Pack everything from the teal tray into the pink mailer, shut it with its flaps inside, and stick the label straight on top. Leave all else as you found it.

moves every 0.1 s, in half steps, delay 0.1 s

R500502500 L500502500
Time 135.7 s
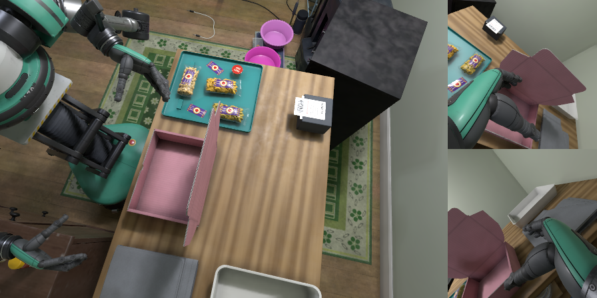C571 R398677245583520552553499416096t515488623i521606624m504606625r487607622l472604602e289707293 L450636330513532406409466476096t515512623i521394624m504394625r487393622l472396602e421676427

R500496500 L500496500e499500491
R499482502e494480493 L497480501e494498478
R497464501e490462492 L496462500e487490469
R497450501e489450489 L496450500499500497500e482478465
R498444499499500497500e493448486 L497442501e485470463
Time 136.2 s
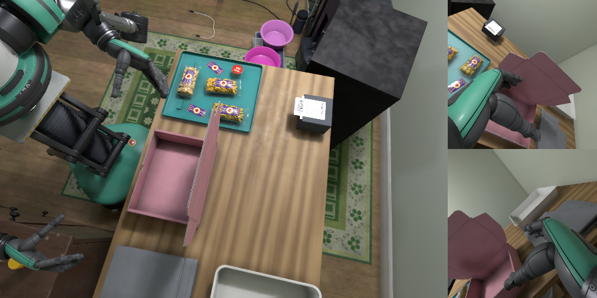C571 R397669245583520552554499416096t515488623i521606624m504606625r487607622l472604602e288701291 L449627331513531406409466477096t515512623i521394624m504394625r487393622l472396602e419674422

R500450500e493452491 L499452502e484470470
R500458500500500500500e494454493 L502458501e485468474
R500462500e496454494 L503462499e484468476
R500462500e496454494 L501460498e486468477
R500462500e496454494 L501462498e484470476
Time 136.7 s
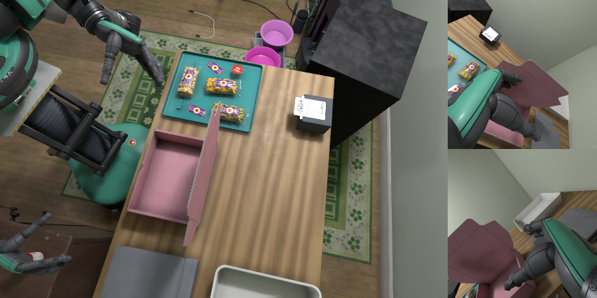C571 R398658245583519552554499416096t515488623i521606624m504606625r487607622l472604602e286689290 L449617331513532406409466477096t515512623i521394624m504394625r487393622l472396602e415666416

R500466500e495454496 L500466500e481472473
R500474500e494454500 L502474501e474480474
R501490498501500503500e493466501 L503490499501500503500e475492472
Re496484498 Le485500479
hold
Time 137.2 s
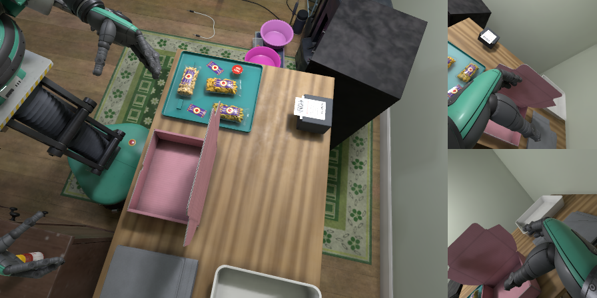C571 R397653245583520553554499416096t515488623i521606624m504606625r487607622l472604602e285679290 L449612330512532406409465477096t515512623i521394624m504394625r487393622l472396602e409663410

R502502501
hold
hold
B502499502
B508496510
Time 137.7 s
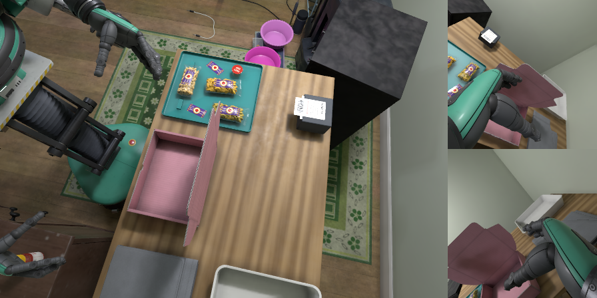C571 R398652245583520553554499416096t515488623i521606624m504606625r487607622l472604602e285680289 L450611331512532406409465476096t515512623i521394624m504394625r487393622l472396602e409663409

B518492523
B528487536
B535485544
B537484546
B535485543
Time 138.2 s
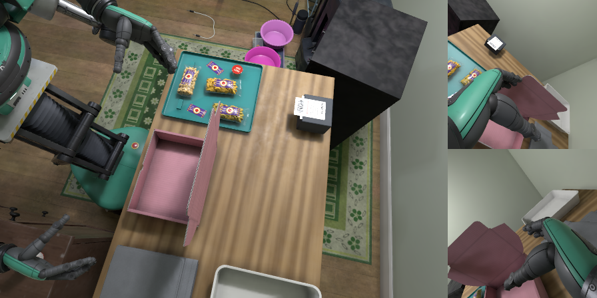C571 R425653243575520563565500424096t515488623i521606624m504606625r487607622l472604602e304680274 L465612334525532409413465464096t515512623i521394624m504394625r487393622l472396602e413663408

B528487535
B517492523
hold
hold
hold
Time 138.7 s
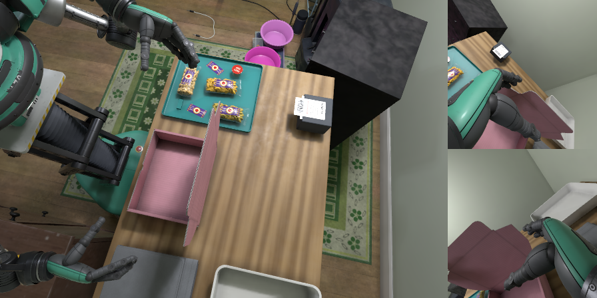C571 R436653244571520567569500428096t515488623i521606624m504606625r487607622l472604602e316680266 L470612337530532410415465460096t515512623i521394624m504394625r487393622l472396602e415663408

hold
R503504497
hold
hold
hold
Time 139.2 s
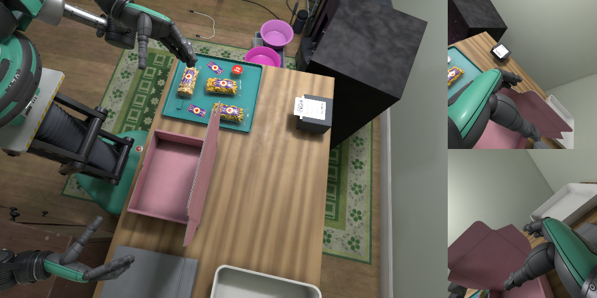C571 R436653244571520567569500427096t515488623i521606624m504606625r487607622l472604602e316680266 L470611337530532410415465460096t515512623i521394624m504394625r487393622l472396602e415663408

hold
hold
hold
hold
Li501500500r500513502l500503502
